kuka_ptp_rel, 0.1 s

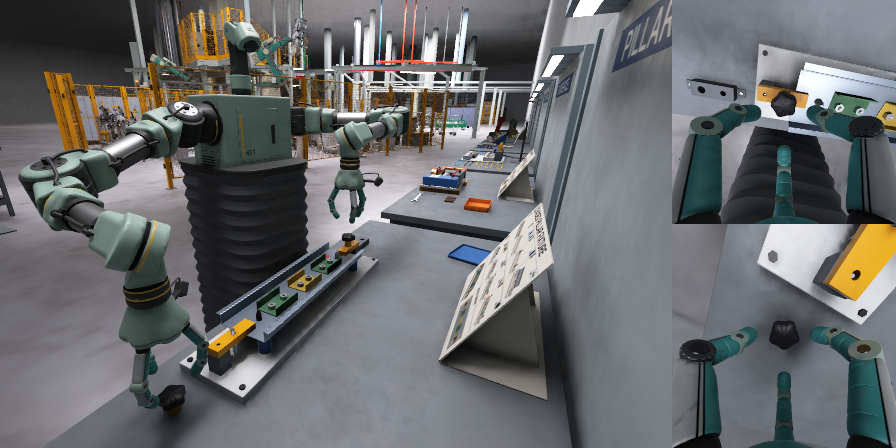R joints 53 65 -61 77 -133 98 152, 471 -523 75, 0 0 -100, 99 13 0, 69, tips 0 -43 147, 37 21 147, -37 22 146. L joints 92 32 -100 127 -124 98 26, 377 108 181, 0 0 -100, 77 -64 0, 60, tips 0 37 146, 33 -19 146, -34 -19 146. Torso joints 450. Base. Camera 951 -680 492, -59 74 -33, 78 62 1

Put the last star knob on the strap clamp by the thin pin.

R: PTP_REL {A1 0.59, A2 -0.05, A3 -0.97, A4 -0.43, A5 0.57, A6 -0.55, A7 -6.45}
R: GRIP(59.7)
R: SET_thumb({thumb_x 0.0, thumb_y 1.0, thumb_z 0.0})
R: SET_index({index_x -1.0, index_y -1.0, index_z 0.0})
R: SET_middle({middle_x 1.0, middle_y -1.0, middle_z 0.0})
L: GRIP(59.7)
